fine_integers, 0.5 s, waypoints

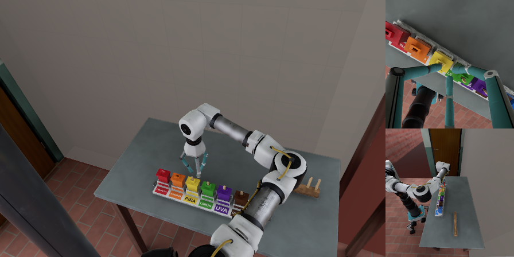R 529 -192 164, 0 1 -100, -39 -92 -1, 20, tips 0 -26 200, 11 6 199, -10 6 199. Base. Camera -189 -214 1131, 71 2 -70, -5 -99 -8
52859,-19155,16375,-30707,6181,7,2041,0,-2598,19968,1071,561,19936,-1032,563,19876,0,0,0

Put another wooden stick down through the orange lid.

50645,-39626,17312,-30709,6452,51,3079,0,-2184,19966,1871,1061,19936,-1846,988,19981,-6,-17,3
